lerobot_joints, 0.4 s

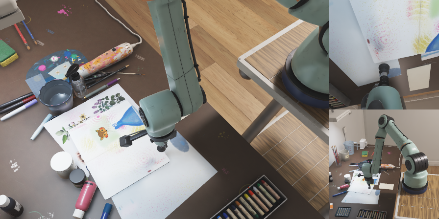R joints 54 63 31 135 -114 31 82, 629 -216 43, -2 -1 -100, -7 -100 1, 40. Camera 850 110 843, -32 -44 -84, -80 60 -1
{"j1.pos": 54.4, "j2.pos": 62.8, "j3.pos": 30.7, "j4.pos": 135.0, "j5.pos": -114.1, "j6.pos": 31.2, "j7.pos": 82.4, "grip.pos": 100}

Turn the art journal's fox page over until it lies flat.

{"j1.pos": 55.1, "j2.pos": 63.5, "j3.pos": 31.5, "j4.pos": 135.3, "j5.pos": -115.8, "j6.pos": 31.3, "j7.pos": 83.9, "grip.pos": 100}
